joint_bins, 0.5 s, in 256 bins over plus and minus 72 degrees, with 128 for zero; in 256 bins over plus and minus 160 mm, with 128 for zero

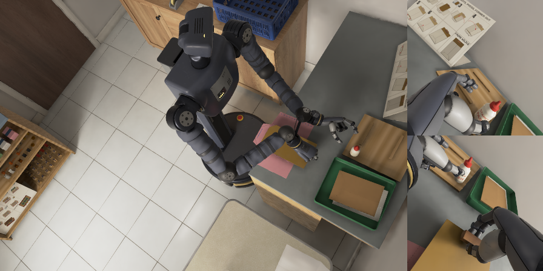R joints 40 15 -68 92 9 -79 67, 530 -1 845, 0 0 -100, 100 0 0, 16, tips 15 30 124, 24 60 125, 6 60 126, -10 43 56, -22 42 51. L joints 11 10 -28 85 -51 -42 148, 646 147 890, 84 -42 -33, -44 -90 1, 68, tips 15 -5 125, 24 -89 126, 6 -88 125, -10 -40 66, -21 -40 59. Torso joints 771. Base. Camera 717 -478 2454, -40 18 -90, 81 53 -25

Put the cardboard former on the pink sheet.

127 125 124 120 126 135 129 2 128 124 129 128 130 128 128 130 129 128 128 128 128 128 128 142 117 128 95 109 138 148 182 128 128 128 128 128 128 128 128 128 128 128 128 128 128 128 128 128 128 128
